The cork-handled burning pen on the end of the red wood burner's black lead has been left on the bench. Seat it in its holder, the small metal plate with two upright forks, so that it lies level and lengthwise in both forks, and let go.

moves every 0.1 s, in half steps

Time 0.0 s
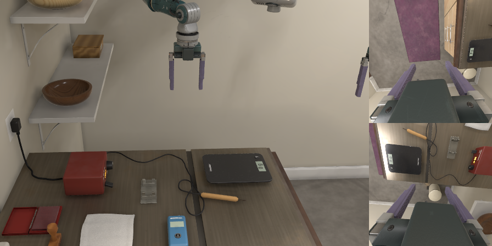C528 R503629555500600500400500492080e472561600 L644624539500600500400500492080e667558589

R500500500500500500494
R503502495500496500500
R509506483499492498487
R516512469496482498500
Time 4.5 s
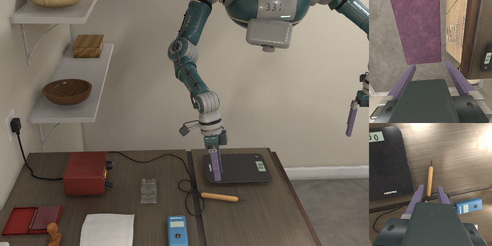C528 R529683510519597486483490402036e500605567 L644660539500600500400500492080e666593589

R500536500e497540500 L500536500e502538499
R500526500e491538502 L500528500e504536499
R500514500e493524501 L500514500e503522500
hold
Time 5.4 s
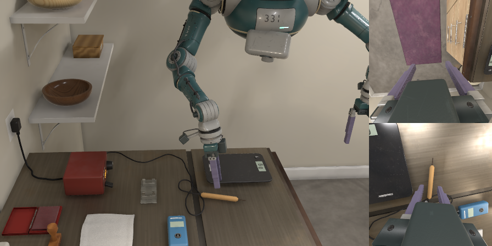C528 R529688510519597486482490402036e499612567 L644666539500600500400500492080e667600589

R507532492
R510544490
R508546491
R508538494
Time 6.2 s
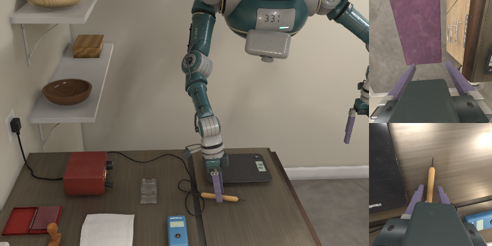C528 R532700508519597486482490402036e511612562 L644666539500600500400500492080e667600589

R500500500500500500464
hold
hold
hold
hold
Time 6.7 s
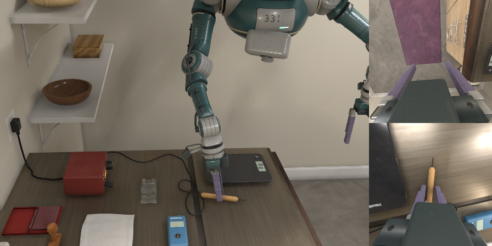C528 R532700508519597486483490402019e511612562 L644666539500600500400500492080e667600589

hold
hold
hold
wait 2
R494486499
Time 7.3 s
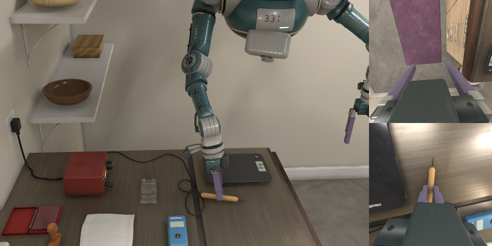C528 R532700508519597487482490402015e511612562 L644666539500600500400500492080e667600589

R487470500500502500500
R477458503500514500500
R468452505502524499500
R459458507502532496500
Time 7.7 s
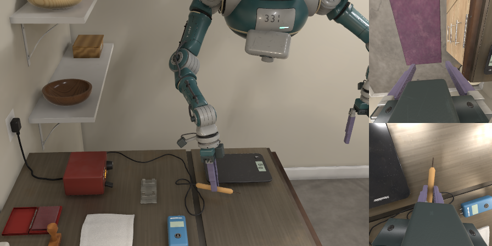C528 R526691508517597484471490405015e501612566 L644666539500600500400500492080e667600589

R454468506502536496500
R451482506503536498500
R453490505503534498500
R454496503503536498500
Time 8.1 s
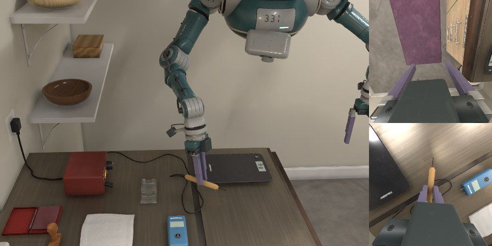C528 R516687509515597482446492416015e493612571 L644666539500600500400500492080e667600589

R454500503502536499500
R454500506502536499500
R454500506502536499500
R455500505503536498500
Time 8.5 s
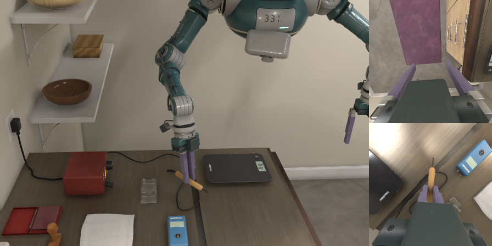C528 R506687511511597479426494433015e489611574 L644666539500600500400500492080e667600589

R455500505502536496500
R455500505500536497500
R454500506502536499500
R454500506502534499500
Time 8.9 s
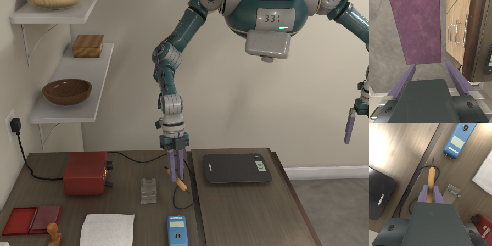C528 R496687512507597478411497455015e487611577 L644666539500600500400500492080e667600589

R451500506502534499500
R448502505503536498500
R445502508503536498500
R444504506502534499500
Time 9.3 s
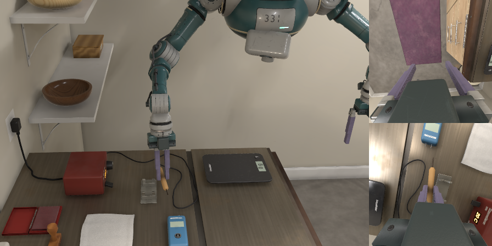C528 R485687513504598478402499480015e485610578 L644666539500600500400500492080e667600589

R442510508502530499500
R451512506500520500500
R463512504
R481508502
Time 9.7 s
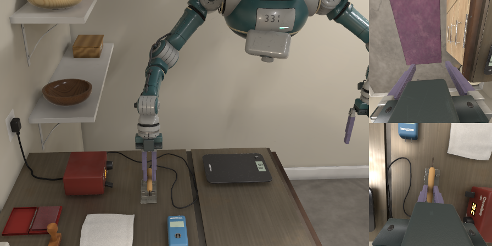C528 R475690514501598478400500492015e484609577 L644666539500600500400500492080e667600589

hold
R500502500
hold
hold
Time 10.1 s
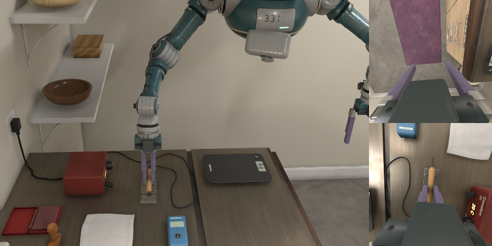C528 R475690514501598478400499492015e484609577 L644666539500600500400500492080e667600589

R499510498502502499500
R497522500503502498500
R500526500502502499500
R498522501
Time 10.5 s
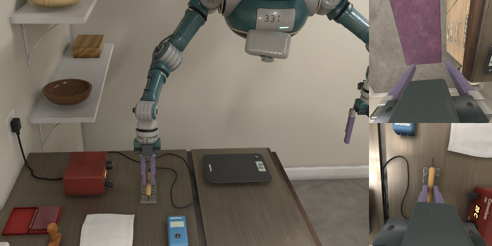C528 R475695514502598480400501493015e487609574 L644666539500600500400500492080e667600589

R500514500
hold
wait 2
R498500501500500500519
hold
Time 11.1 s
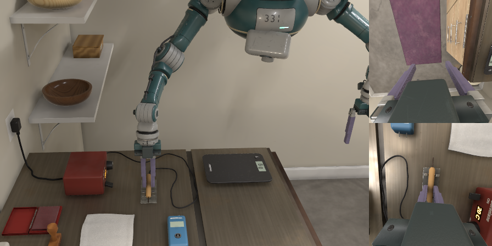C528 R475696514502598479400500493015e489610573 L644666539500600500400500492080e667600589

hold
hold
hold
hold
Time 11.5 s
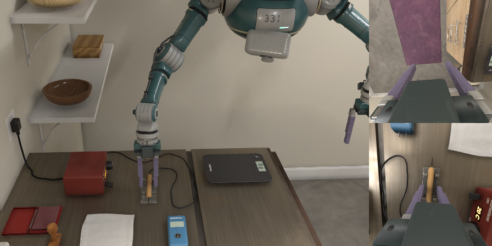C528 R475696514502598479400500493034e489610573 L644666539500600500400500492080e667600589

R500492500500500500506
R500478500
R498456501500500500540
R500434503
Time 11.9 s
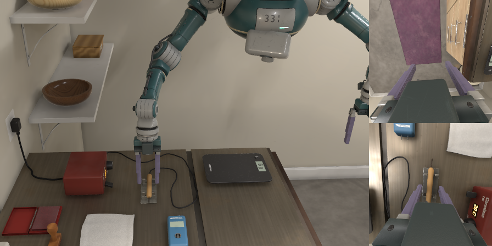C528 R475691514502598479400500493048e485609576 L644666539500600500400500492080e667600589

R500418503
R501412504
R501424504
R500448503
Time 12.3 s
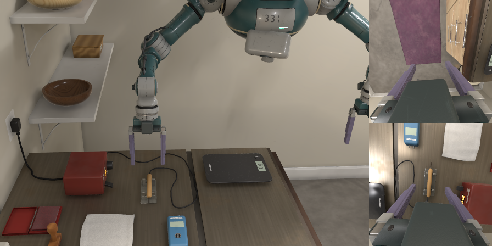C528 R475674515501598479400500493080e477604582 L644666539500600500400500492080e667600589

R500468500
hold
hold
R500500500
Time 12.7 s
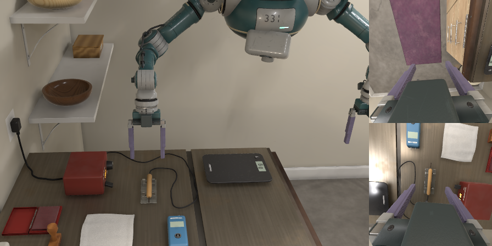C528 R475670515502598479400500493080e475602583 L644666539500600500400500492080e667600589

hold
hold
hold
hold
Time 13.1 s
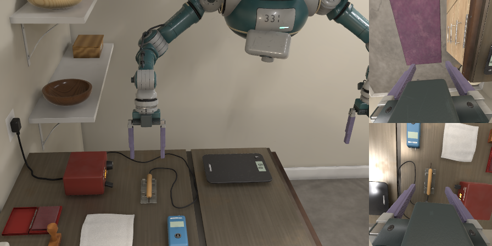C528 R475669515502598479400500493080e475602582 L644666539500600500400500492080e667600589

hold
hold
hold
hold
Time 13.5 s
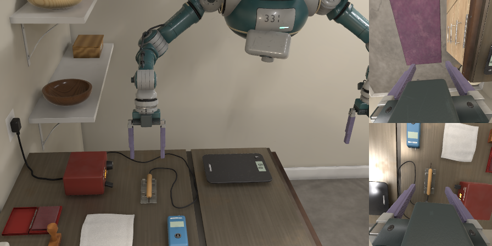C528 R475669515502598479400500493080e475602582 L644666539500600500400500492080e667600589

done
